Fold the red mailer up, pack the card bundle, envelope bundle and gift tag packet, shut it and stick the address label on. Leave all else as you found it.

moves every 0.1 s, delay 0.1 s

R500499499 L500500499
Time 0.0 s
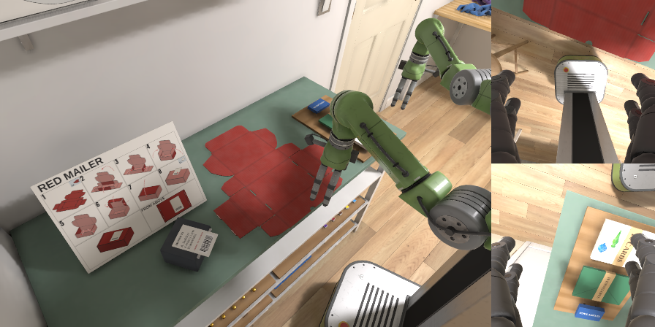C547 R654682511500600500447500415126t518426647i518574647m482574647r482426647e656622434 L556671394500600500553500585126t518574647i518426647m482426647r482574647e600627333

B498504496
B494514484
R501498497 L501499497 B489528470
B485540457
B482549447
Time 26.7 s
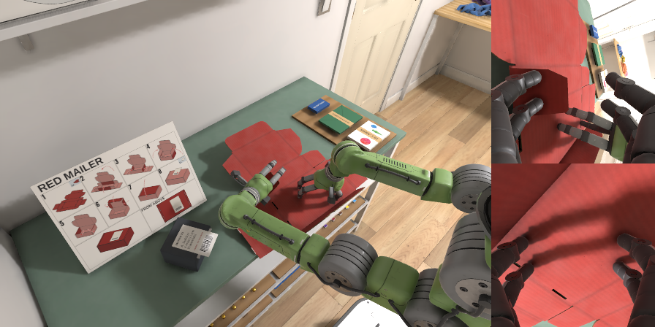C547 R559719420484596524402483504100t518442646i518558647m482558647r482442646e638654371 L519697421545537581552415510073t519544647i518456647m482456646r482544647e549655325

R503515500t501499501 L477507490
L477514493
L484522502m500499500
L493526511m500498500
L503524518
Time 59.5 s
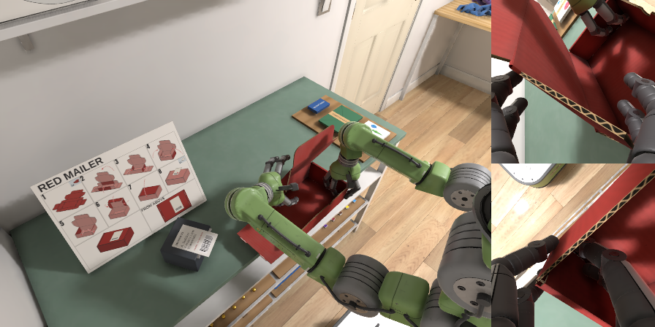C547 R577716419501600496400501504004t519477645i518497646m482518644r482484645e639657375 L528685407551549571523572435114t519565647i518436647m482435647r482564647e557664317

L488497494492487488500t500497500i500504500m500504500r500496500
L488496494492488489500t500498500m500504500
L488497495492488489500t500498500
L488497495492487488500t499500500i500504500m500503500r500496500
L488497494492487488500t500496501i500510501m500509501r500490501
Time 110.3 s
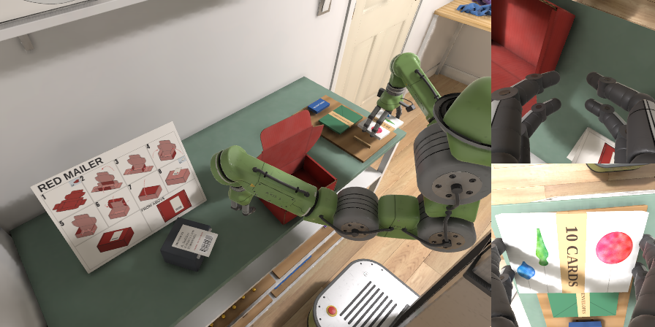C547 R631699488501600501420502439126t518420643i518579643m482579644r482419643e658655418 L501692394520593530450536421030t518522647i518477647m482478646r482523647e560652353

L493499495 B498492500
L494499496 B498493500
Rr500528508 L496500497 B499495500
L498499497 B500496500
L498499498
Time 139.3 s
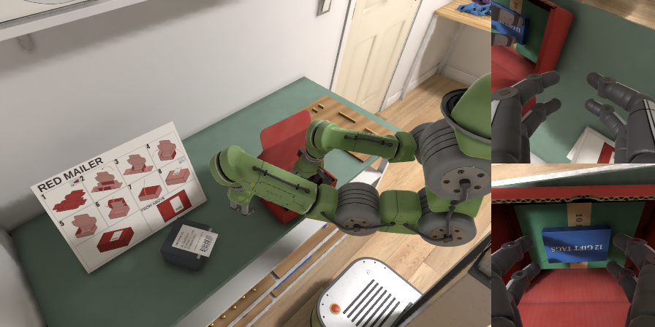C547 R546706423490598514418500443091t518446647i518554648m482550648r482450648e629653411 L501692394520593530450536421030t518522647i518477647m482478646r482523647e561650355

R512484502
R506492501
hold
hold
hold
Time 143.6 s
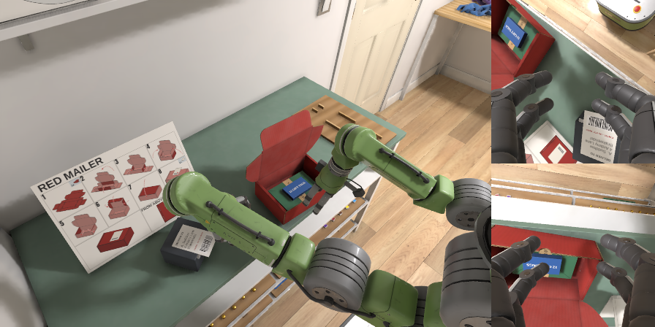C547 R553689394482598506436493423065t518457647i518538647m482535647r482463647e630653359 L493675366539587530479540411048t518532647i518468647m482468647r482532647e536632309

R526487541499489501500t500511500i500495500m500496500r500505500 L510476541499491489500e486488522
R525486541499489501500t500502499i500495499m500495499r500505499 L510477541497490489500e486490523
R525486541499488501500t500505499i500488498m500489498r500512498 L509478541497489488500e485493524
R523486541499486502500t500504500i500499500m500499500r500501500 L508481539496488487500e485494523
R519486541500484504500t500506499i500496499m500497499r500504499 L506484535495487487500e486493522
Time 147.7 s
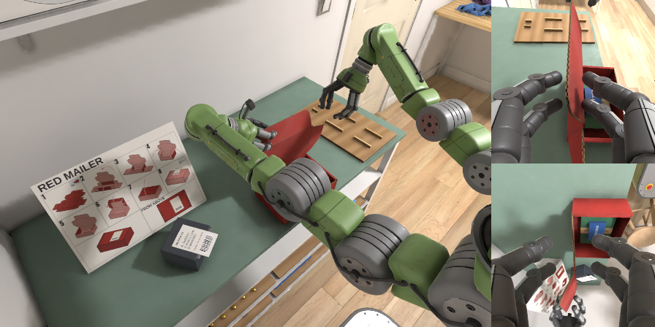C547 R572664465456587476557506418044t518470646i518529647m482530646r482470647e627632410 L514661430570557543556493418020t518516647i518480647m482480647r482518647e522620345

Lt500494500i500505500m500505500r500494500
Lt500494500i500505500m500505500r500493499
Lt500494500i500501500m500505500r500499499
Lt500495500m500505500
Lm500505500
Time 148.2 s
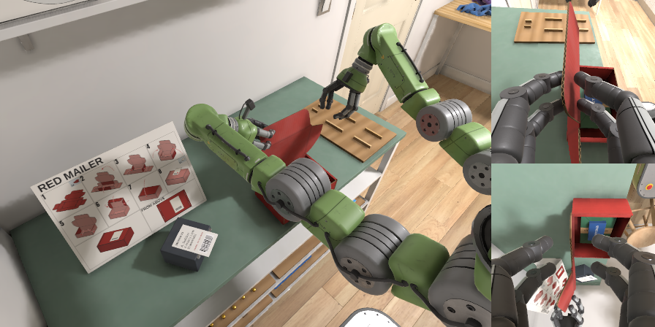C547 R572664465456587476557506418044t518470646i518529647m482530646r482470647e627632410 L514661430570557543556493418006t518507647i518485647m482487647r482512647e522620345

L501499498m500505500
Lm500505500
Lt500496498i500507498m500505498r500494498
Lt500485492i500523490m500519489r500478490
Lt500476484i500536478m500531477r500465478
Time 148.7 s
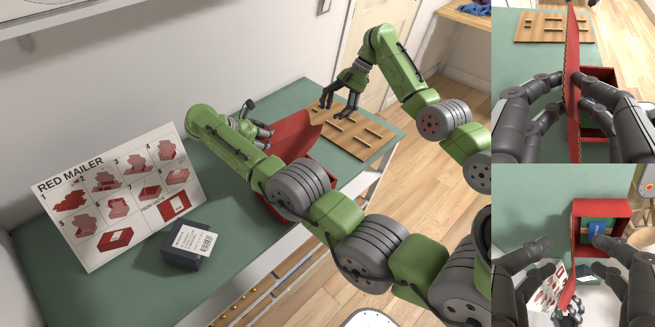C547 R572664465456587476557506418044t518470646i518529647m482530646r482470647e627632410 L514661430570557543556493418002t518504647i518485647m482494646r482513647e522620345

Lt500473481i500539473m500535473r500461473
Lt500474482i500538474m500534474r500463475
Li500538475r500464476
hold
Lr500465476
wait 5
L503499494505500504500e506517493
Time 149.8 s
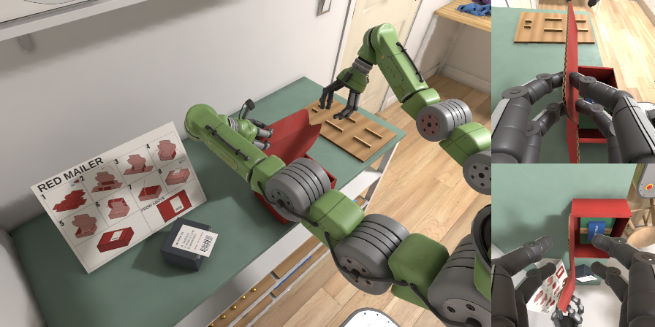C547 R572664465456587476557506418044t518470646i518529647m482530646r482470647e627632410 L514661430570557543556493418000t519501645i518488646m482496645r482509645e522620345

L507500489511500509500e515537480
L510501484515500511500e521544474
L511501482517501512500
L510502483518501513500
L509503485518500513500
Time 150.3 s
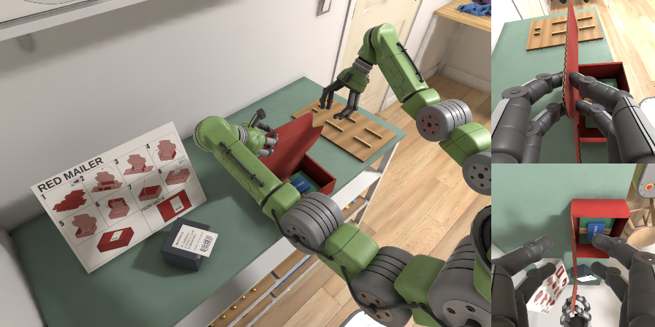C547 R572664465456587476557506418044t518470646i518529647m482530646r482470647e627632410 L517661425561557555555519419000t519501645i518488646m482496645r482509645e531637334

L509504486518500512500
L508505487518501513500
L507506488518501513500
L507506489518500513500
L506507491518500513500
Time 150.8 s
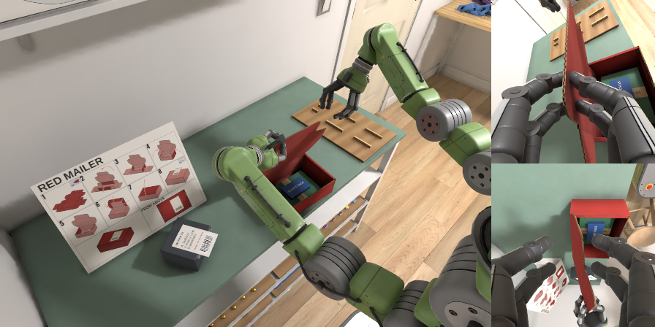C547 R572664465456587476557506418044t518470646i518529647m482530646r482470647e627632411 L522663419549548573546557432000t519501645i518488646m482496645r482509645e543654320

L504508493519500513500
L503508494519500513500
L503509494518500514500
L502510495518500513500
R500499499 L501511497518500513500
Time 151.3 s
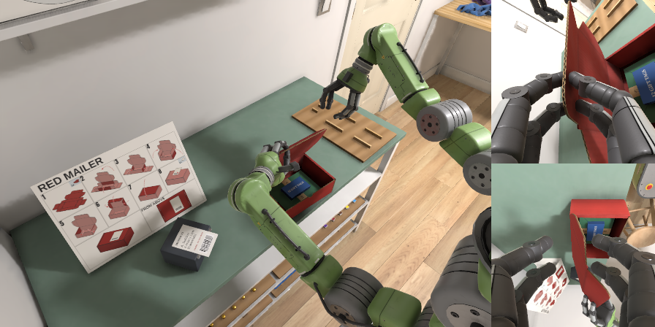C547 R572664464456587476557506418044t518470646i518529647m482530646r482470647e627632411 L524665415540530587529586457000t519500645i518488646m482496645r482509645e553666309

L501511498518500513500t499476483i500539474
L500512498518500513500
L500511499519499513500
L500510499519499513500
L500509499519499514500
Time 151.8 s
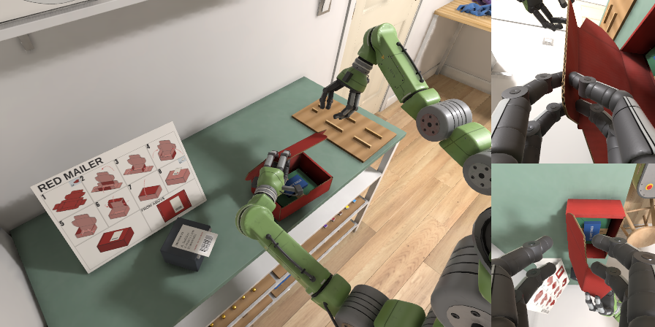C547 R572664465456587476557506418044t518470646i518529647m482530646r482470647e627632411 L525670414535507593507599490000t518500645i518488646m482496645r482509645e558674303

L499507499519499514500
L499507500518500513500
L499507501519500513500
L499508501519500514500
L498507502519499514500
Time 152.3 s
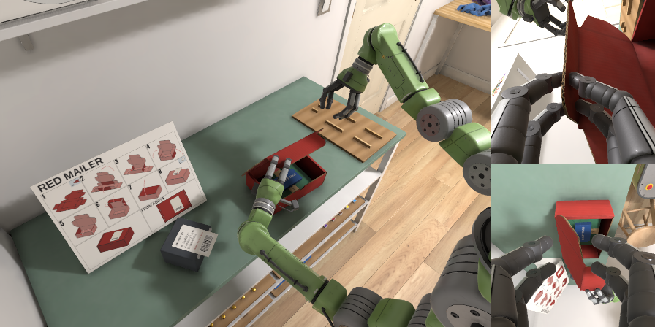C547 R572664465456587476557506418044t518470646i518529647m482530646r482470647e627632411 L524674415537483591484596524000t518500645i518488646m482496645r482509645e557677304

L499505501515499511500
L500502500508499506500
hold
hold
hold
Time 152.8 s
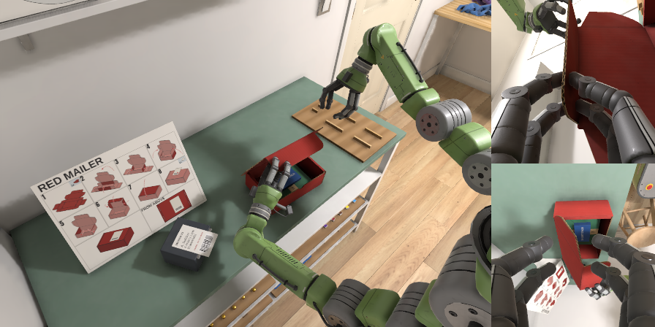C547 R572664465456587476557506418044t518470646i518529647m482530646r482470647e627632411 L524676415539470587470585543000t518500645i518488646m482496645r482509645e553677308

hold
hold
L500500501
hold
L501499500t499476484i501539473m501534475r501464476
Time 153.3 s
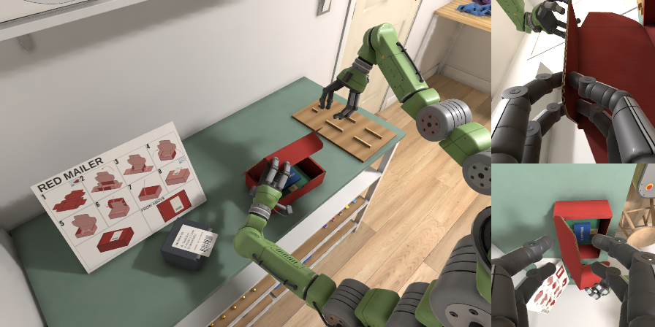C547 R572664465456587476557506418044t518470646i518529647m482530646r482470647e627632411 L523676416539470587470585543000t518500645i518488646m482496645r482509645e553677309

hold
hold
R504506488505501496500
R508513477510502491500
R510517468514502488500e501525460
R510519464516503486500e503525453
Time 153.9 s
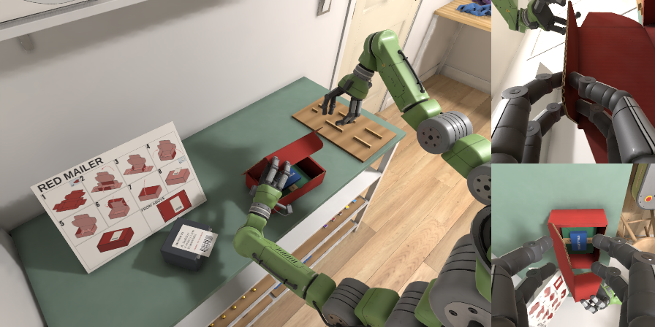C547 R574668459463592486555510417044t518470646i518529647m482530646r482470647e627637404 L524676416539470587470585543000t518500645i518488646m482496645r482509645e553677309

R509524461517503487500e504529449
R507529460518502488500e507538450 Le499501501
R503533462517502493500
R498536463517501498500
R495539464516501501500
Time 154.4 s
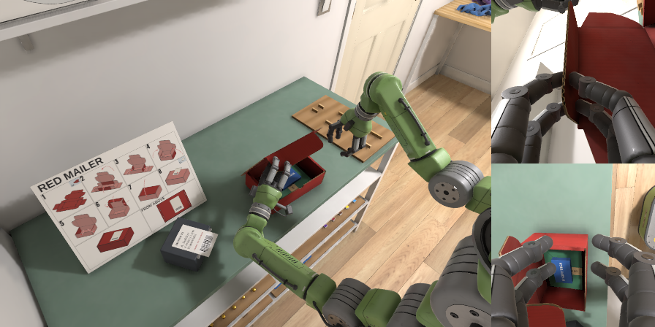C547 R577683440481596519554527420044t518470646i518530647m482530646r482470647e631656377 L524676416539470587470585543000t518500645i518488646m482496645r482509645e553677309

R492538465516500502500
R484535470514500504500
R474530476511500506500
R464524483507500508500
R459519490504500508500
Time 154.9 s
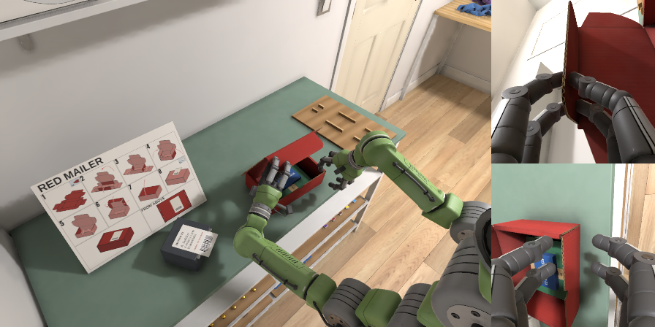C547 R567702424475587543551549430044t518470646i518530647m482530646r482470647e642673357 L524676416539470587470585543000t518500645i518488646m482496645r482509645e553677309

R468519495502499506500
R482521496
R495517494499500501500
R503510491498500500500
R508504489498500499500
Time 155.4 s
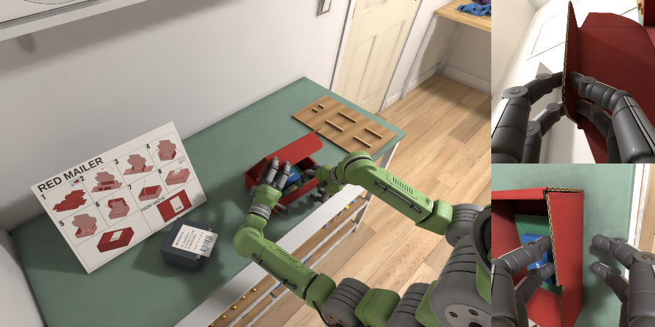C547 R555712421470584544548554431044t518470646i518530647m482530646r482470647e639676356 L523676416539470587470585543000t518500645i518488646m482496645r482509645e553677309

R509500488497500499500
R510499487497500499500
R510499487497500498500
R510499487t500502500
R510500487498500498500
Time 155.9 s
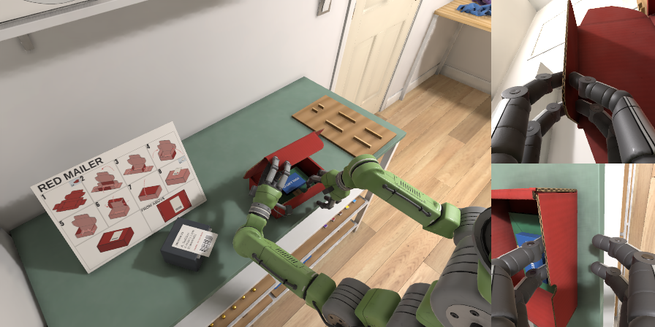C547 R559712415472587540550549429045t518468647i518530647m482530646r482469647e643676354 L524676416540470587470585543000t518500645i518488646m482496645r482509645e553677309

R510499487497500498500t500503500 L501500499500500500500
R509499489t500504500r500503499
R506500493499500499500r500504499
Rt500505499r500505499
Rr500506499
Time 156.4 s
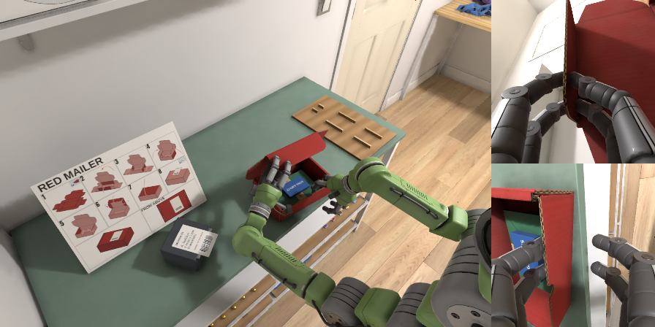C547 R563712410474589538551546427046t518468647i518530647m482530646r482466647e646675352 L524675416541470586470585544000t518500645i518488645m482495645r482508645e552676309

Rr500507499
Rt500505499 L501499499500500500500
Rr500508498
Rt500505499
hold
Rt501503500 L501499499500500500500
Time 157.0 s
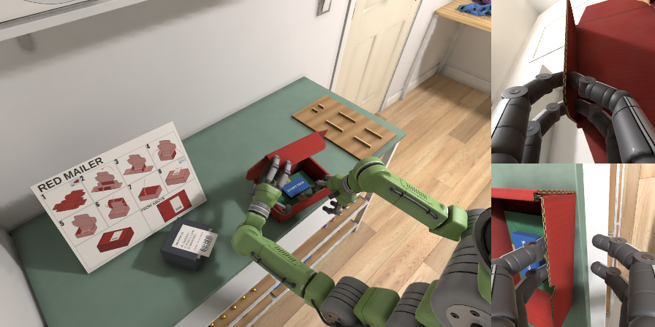C547 R563712410474589538551546427042t518471646i518530647m482530646r482470646e646675352 L524675416542470586470585544000t518500645i518488645m482496645r482508645e552676310

hold
Rt500501500 Lt499477485i501539472m501535474r501465476
hold
Rt500500499r500504500 L501499499500500500500
hold
Rt500499500 Li500538472
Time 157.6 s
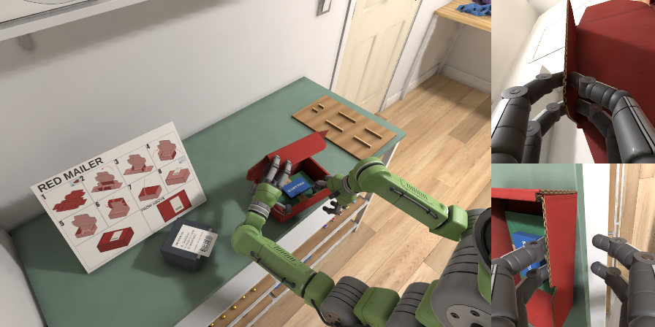C547 R563712410474589538551546427042t519472646i518530647m482530646r482471646e646675352 L524674416543471586471585544000t518501645i518488645m482496645r482508645e552676310

Lm500534474
Lr500466476
Lt500487493i500523488m500521488r500479489
Rt500499500 Lt500500499i500502499m500502499r500498499
Rr500504500 Lt500502500i500498500m500499500r500501500
Lt500503500m500499500r500501500
L501500500i500499500m500499500r500501500
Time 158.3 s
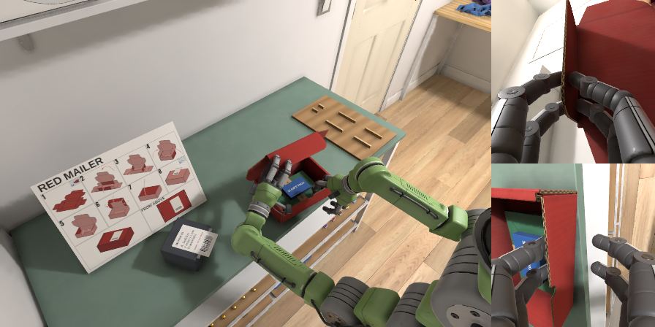C547 R563712410474589538551546427044t519470646i518530647m482530646r482470647e646675352 L524674415542470586471585544002t518502645i518484646m482493646r482511646e552676310

Rr500504499 Lt500503500m500498500r500502500
Lt500511501i500495500m500491500r500508500
Rr500503499 Lt500517501i500488499m500484499r500514500
Lt500520501i500481499m500480500r500518500
Lt500516501i500481499r500515501
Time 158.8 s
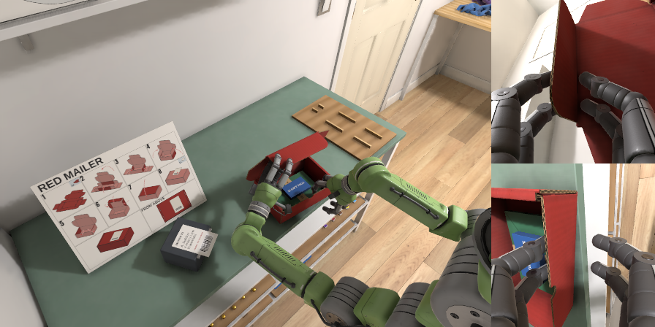C547 R563712410474589538551546427044t519470646i518530647m482530646r482470647e646675352 L524674416542470586471585544029t518517646i518473646m482482645r482520646e552676310

Li500486499m500491501r500511501
Lt500504500i500492499r500508501
Lr500506501
Li500501500r500505500
Li500505501r500499500
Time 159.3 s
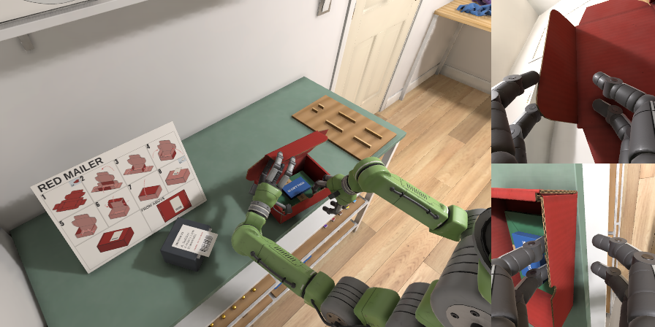C547 R563712410474589538551546427044t519470646i518530647m482530646r482470647e646675352 L524674416542470586471585544059t518530647i518455645m482470647r482534647e552676310

Li500509501r500496500
L503503495500496502500i500510501m500501500
L508511487499490505500i500509501
L511514481498488509500i500510500
L511510479496491515500i500509500m500502500
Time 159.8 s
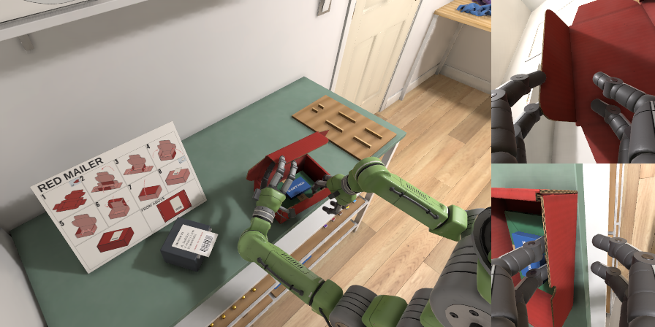C547 R563712410474589538551546427044t519470646i518530647m482530646r482470647e646675352 L526678412536473590463584540052t518530647i518462647m482468647r482530647e556678305

L506503483494497519500i500508500
L500495490493503520500i500502500m500503500
R498496502499502499500 L496489495492508521500
R493490506497504498500 L494488496491510522500i500500499m500502499
R493479510495504495500r500499500 L493487497491510522500i500501500m500501499
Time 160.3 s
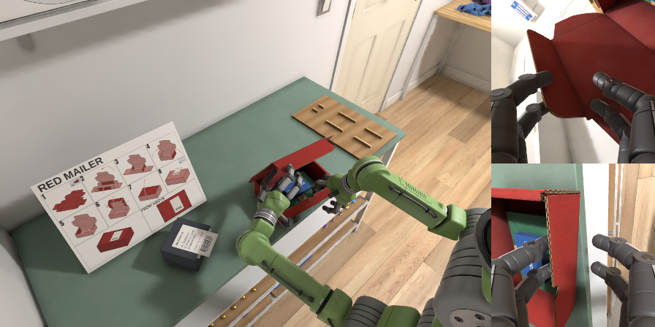C547 R562711410475590537550544426044t519470646i518530647m482530646r482472646e645675353 L527677406543498590435568533044t518530647i518470647m482471647r482530647e560678300

R500466510494502491500 L493487497491510521500m500499500
R510460513492501490500 L492486497491511521500
R520463519490501491500r500498500 L491486497491511521500
R526467525489500492500 L489487498491512521500
R526468528488500494500 L488487499491512521500i500499500
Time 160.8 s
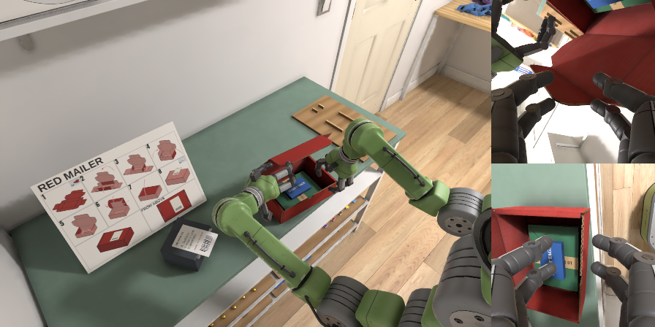C547 R567694418490597524552526419044t519470646i518530647m482530646r482471646e632666362 L522672404554531578419544538043t518530647i518471647m482470647r482530647e548671308

R523467530487500497500e492461526 L485487500491513521500e485488513
R520467532487500501500 L482488501491514520500
R517467532488500505500 L480488502491515519500
R514467533488500507500 L480489501492514519500
R509470534488499509500 L480490502493514520500
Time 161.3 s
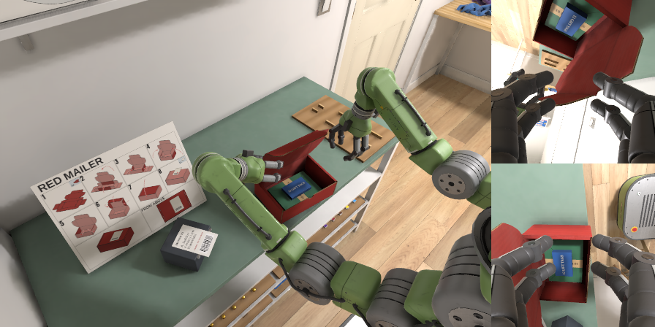C547 R577677434488599500553507415044t519470646i518530647m482530646r482470646e629646376 L512667404553562557419520555044t518530647i518470647m482470647r482530647e534659321

R499477537490499513500 L480492506494515520500
R489486538493499517500e499482536 L480497510497516520500e488470523
R481494537495499519500 L480503515500517519500e490477522
R479500531498499518500 L481506518502516517500
R482502523499499515500 L483507517503514515500
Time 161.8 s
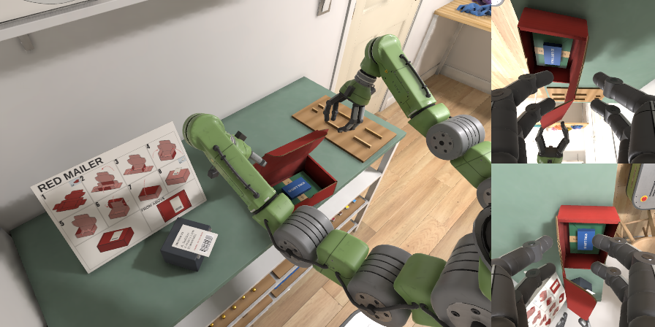C547 R572668454462591484554508416044t519470646i518530647m482530646r482470646e629633396 L500667410542582539436496577044t518530647i518470647m482470647r482530647e526643333

R488500514500500510500 L488503512504510511500
L495502504502505505500
R499500498501501502500 L500499499501501502500
hold
hold
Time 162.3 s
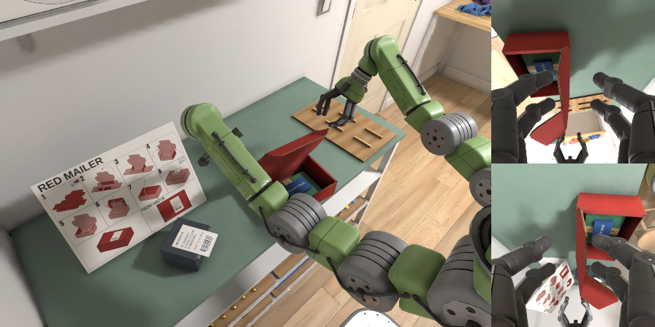C547 R568668460451586483552514416044t519470646i518530647m482530646r482470646e629636402 L495668414536586537448486584044t518530647i518470647m482470647r482530647e524640339

hold
hold
R500501499
hold
L501499498
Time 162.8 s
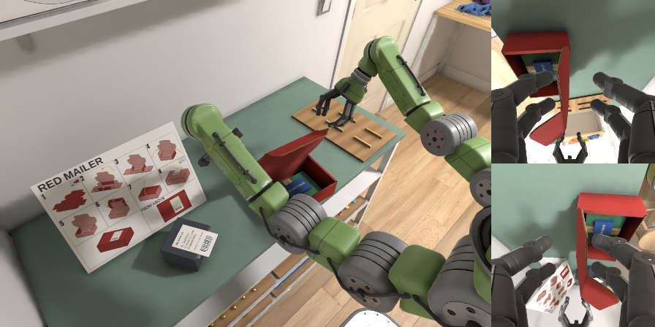C547 R568669460451586484552514416044t519470646i518530647m482530646r482470646e629636402 L495668414536586537447486584044t518530647i518470647m482470647r482530647e524640339

R501499499
hold
R501500499t500502500i500497499m500498500r500502500 L502500499t500498500i500502500m500503500r500497500
R502506493502500501500t500505500i500494499m500495500r500504500 L507506498502501501500t500495500i500505500m500505500r500495500
R503512486504501502500i500495500 L513513498503501502500i500505500m500505500r500495500
R499518486t500504500i500496500m500495500r500504500 L515519501503501502500t500495500i500505500m500505500r500495500
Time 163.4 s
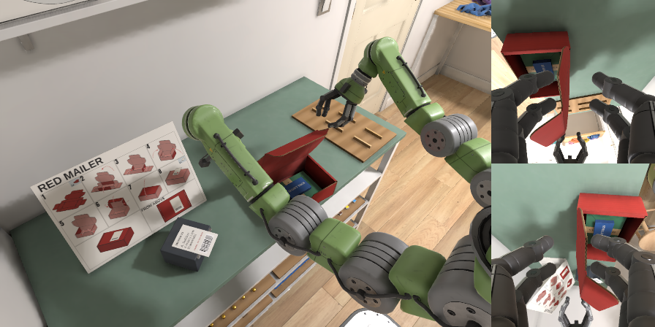C547 R568670459450585485552515416039t519472646i518527646m482528646r482471646e629638400 L496670414536585538448485584041t518528647i518471647m482472647r482528647e525642338

R492521490t500504500i500496500m500495500r500504500 L514522506t500495500i500505500m500505500r500495500
R489522494500500500500t500504500i500496500m500495500r500504500 L510522509t500495500i500505500m500505500r500495500
R489519497t500504500i500496500m500495500r500504500 L507518508t500495500i500505500m500505500r500495500
R493510498t500504500i500496500m500495500r500504500 L504510504t500495500i500505500m500505500r500495500
Rt500504500i500496500m500495500r500504500 L502502500t500495500i500505500m500505500r500495500
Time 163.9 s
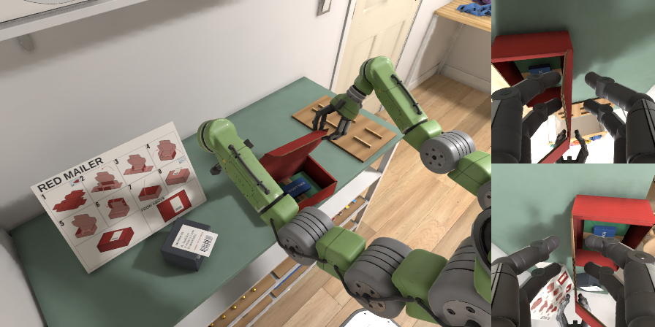C547 R564681455450585487551518416026t519479646i518521646m482520646r482477646e629646395 L502681418535585539449482584025t518520646i518479647m482480647r482521647e530650338

Rt500504500i500496500m500495500r500504500 Lt500495500i500505500m500505500r500495500
Rt500504500i500496500m500495500r500504500 Lt500495500i500505500m500505500r500495500
Rt500504500i500496500m500495500r500504500 Lt500495500i500505500m500505500r500494500
Rt500504500i500496500m500495500r500504500 Lt500495500i500505500m500505500r500494500
Rt500504500i500496500m500495500r500504500 Lt500495500i500506500m500506500r500494500
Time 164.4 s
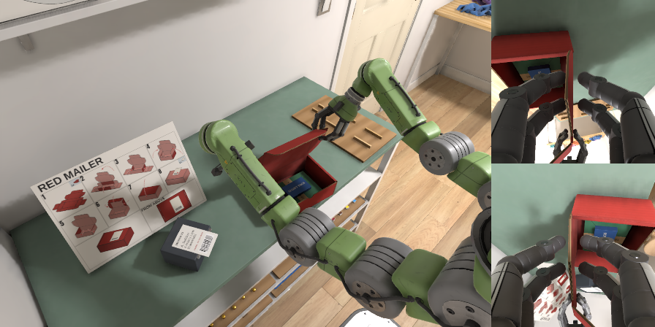C547 R564681454449585487551518416014t519485646i518515646m482513647r482483646e629647395 L503681418535585540449482584010t518512646i518486647m482487647r482513647e530650338

R501500499500501500500t500504500i500496500m500495500r500504500 L501499499500499500500t500495500i500506500m500506500r500494500
R501500497499508501500t500504500i500496500m500495500r500504500 L502499498500492498500t500496500i500501500m500506500r500494500
R502499495497517501500t500504500i500496500m500495500r500504500 L504499496499484496500t500496498i500508496m500507496r500492496
R502499494495521501500t500499500i500496500r500504500 L505499495499479496500t500488493i500520490m500519489r500481489
R501499494495521501500i500495501m500499500r500504501e506504485 L505500496499478496500t500481488i500530482m500530480r500472481
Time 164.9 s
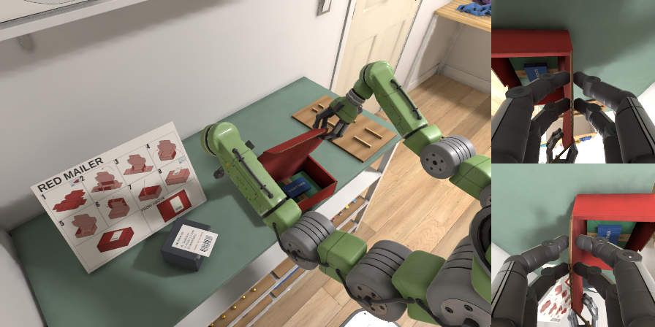C547 R564681454447585492540516410004t519490647i518510646m482507647r482489646e630649392 L503681418532584543439484577000t518506647i518490647m482492648r482507647e532653336

R500500494495521501500i500496500m500499499r500504500 L505499497498479495500t500480488i500529482m500531480r500471481e510512492
R500500494496522500500t500505498i500497498m500494497r500503498 L505498498498479495500r500472482
R499500494496522500500t500515494i500486492m500480491r500514493 L506499498499479496500i500528483m500530481
R499499493497522501500t500522489i500476485m500469482r500524486 L507499498500479497500
R499499492497522501500t500524487i500474483m500465478r500528483 L508499498500478497500
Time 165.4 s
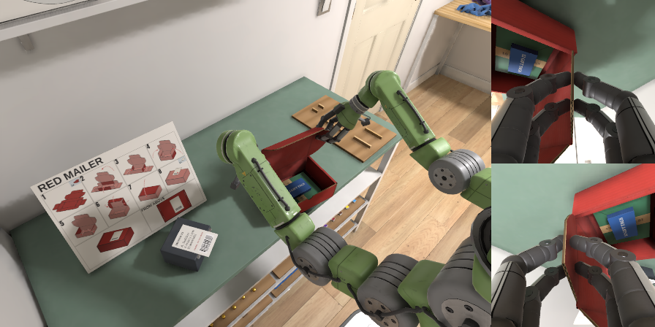C547 R564681452446584507500509400000t519488647i518503645m482508647r482493646e633653383 L505681416519584551412492546000t518505645i518492646m482493646r482506646e538660331

R498499492498522501500 L509499498500478498500
R498499492498521501500m500467479 L509499498500479498500
R497500492498521501500 L509500499501479498500
R496500492499522502500 L509500500501478498500
R496500492500522502500 L509500500501478499500
